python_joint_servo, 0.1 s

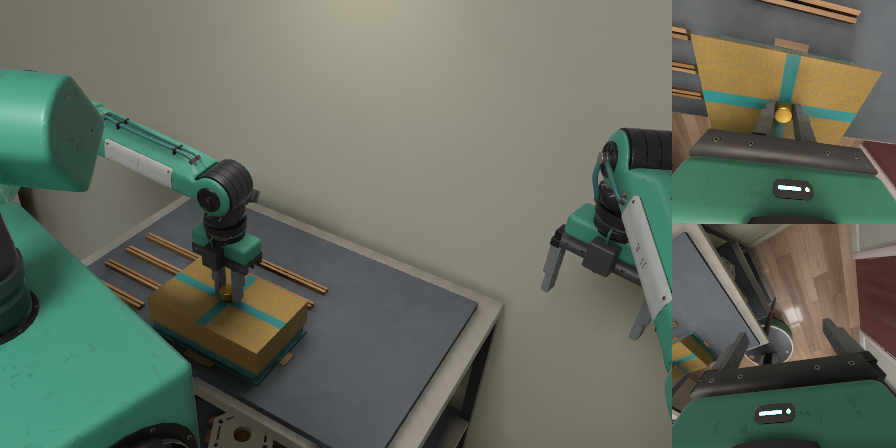R joints 103 45 -86 85 -82 104 -139, 647 -301 315, 0 0 -100, 0 -100 0, 110. L joints 92 53 -101 125 86 -82 -95, 462 218 112, 0 0 -100, 22 -97 0, 27. Torso joints 607. Base. Camera -39 -472 858, 61 55 -58, 70 -72 5
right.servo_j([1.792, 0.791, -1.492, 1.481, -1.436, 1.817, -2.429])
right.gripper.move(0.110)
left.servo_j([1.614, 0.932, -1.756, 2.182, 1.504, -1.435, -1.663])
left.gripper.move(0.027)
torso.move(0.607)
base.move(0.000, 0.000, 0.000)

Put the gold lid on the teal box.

left.servo_j([1.592, 0.931, -1.765, 2.177, 1.478, -1.420, -1.663])
left.gripper.move(0.000)
